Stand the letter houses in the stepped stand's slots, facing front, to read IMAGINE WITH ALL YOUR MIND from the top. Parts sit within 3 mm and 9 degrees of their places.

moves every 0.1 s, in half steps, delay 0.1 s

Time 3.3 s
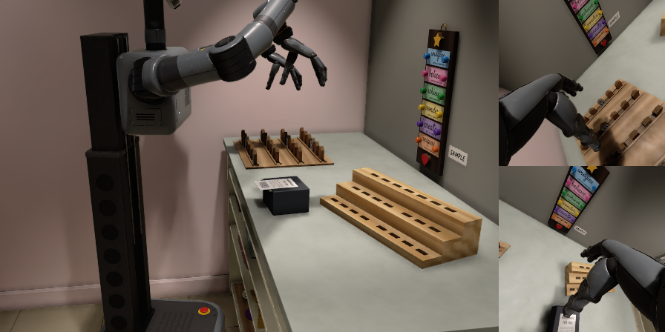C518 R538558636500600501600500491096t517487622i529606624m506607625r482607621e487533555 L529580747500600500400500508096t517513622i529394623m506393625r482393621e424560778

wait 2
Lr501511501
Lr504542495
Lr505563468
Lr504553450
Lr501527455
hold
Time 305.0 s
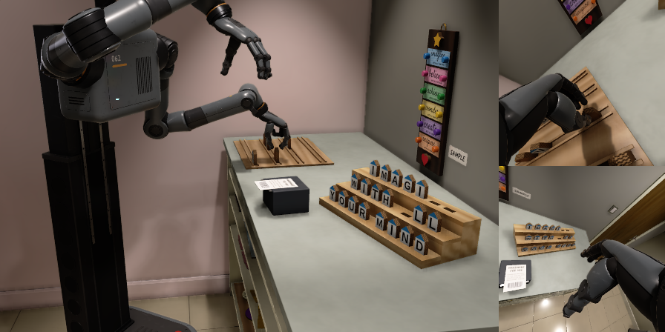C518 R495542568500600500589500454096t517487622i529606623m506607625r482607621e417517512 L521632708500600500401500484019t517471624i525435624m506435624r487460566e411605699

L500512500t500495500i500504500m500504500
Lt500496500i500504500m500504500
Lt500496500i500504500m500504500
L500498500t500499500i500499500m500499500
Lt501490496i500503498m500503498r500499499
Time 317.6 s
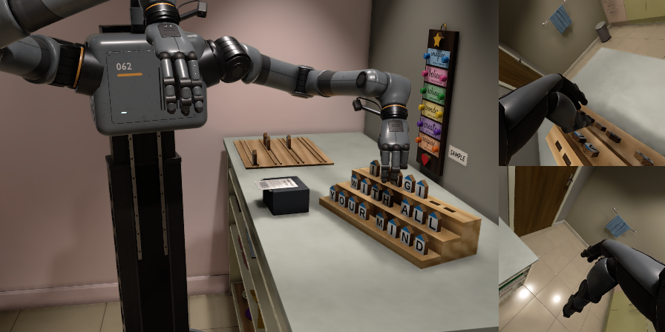C518 R468542470501600500537500407096t517487622i529606623m506607625r482607621e373517479 L580603542500600500510500599021t517472623i525435624m506435624r487460566e537559640

B489500524
L500500506 B484499538
R501496509 B479499549
L501500509 B474499557
R502498505 B470498563
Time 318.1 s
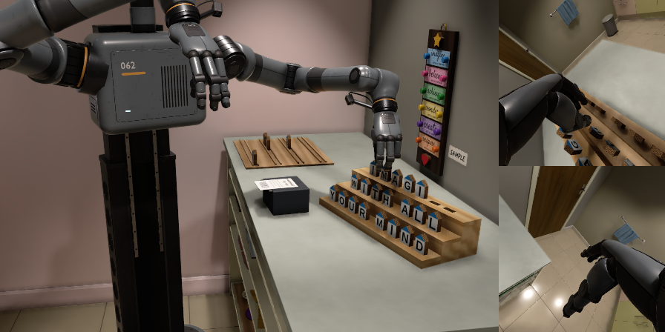C518 R483542489500600500552500414096t517487622i529606623m506607625r482607621e385517481 L582603579500600500493500600021t517472623i525435624m506435624r487460566e524559664

B468498571
B466498575
L499498504 B465498575
B465497577
B467497576
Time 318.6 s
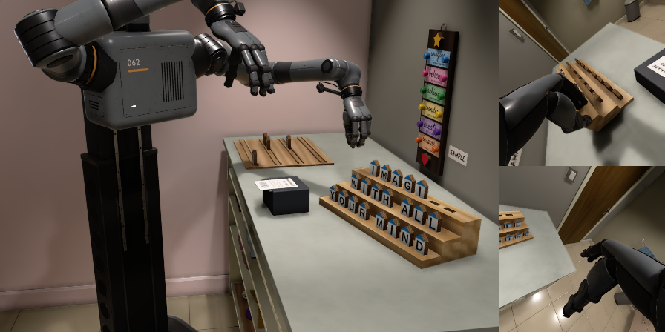C518 R499542522500600500572500430096t517487622i529606623m506607625r482607621e409517490 L571603635500600500468500595021t517472623i525435624m506435624r487460566e491560705

B468498571
B470498563
L500498496 B474498556
L500498496 B478499548
L502500494 B483499536
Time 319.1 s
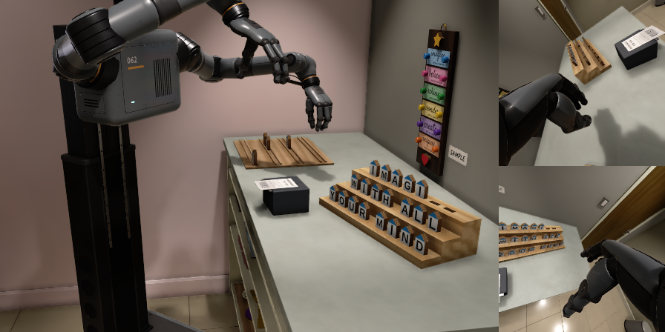C518 R505542555500600500586500449096t517487622i529606623m506607625r482607621e425517503 L550602681500600500447500585021t517472623i525435624m506435624r487460566e455560730

R501502496 B489499525
R500502494 B494499514
R501502492 L502500494 B494499504
L502500494 B485499501
B471499501
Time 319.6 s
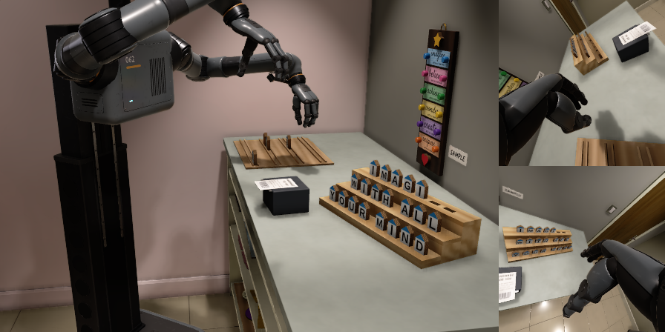C518 R505543561500600501589500453096t517487622i529606623m506607625r482607621e425517506 L543603689499600500443499582021t517472623i525435624m506435624r487460566e445559735

B457500500
B447500498
B441500499
B441500500
B445500500
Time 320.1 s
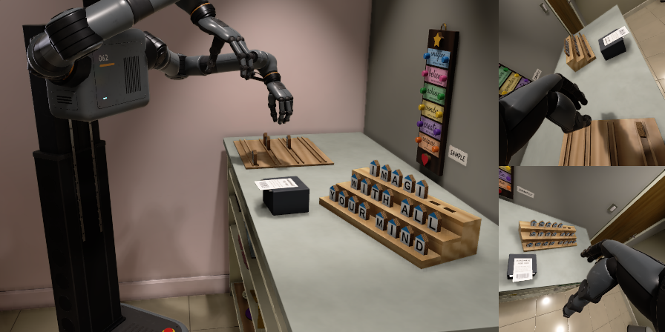C518 R479542576501600500589500454096t517487622i529606623m506607625r482607621e402517519 L516602704500600500442500582021t517472623i525435624m506435624r487460566e420559749

B453500499
B464500499
B479500499
hold
hold
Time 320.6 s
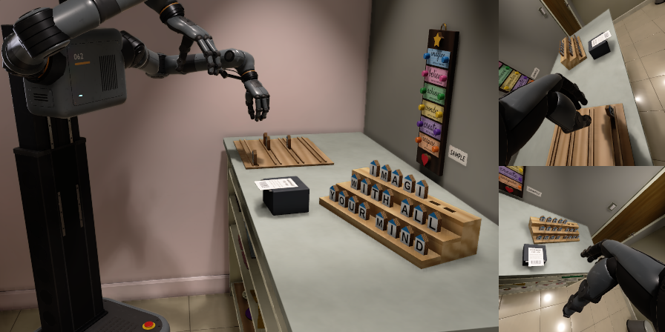C518 R463541583501600500589499454096t517487622i529606623m506607625r482607621e387517527 L501602711500600500442500582021t517472623i525435624m506435624r487460566e406560756

hold
hold
hold
hold
hold
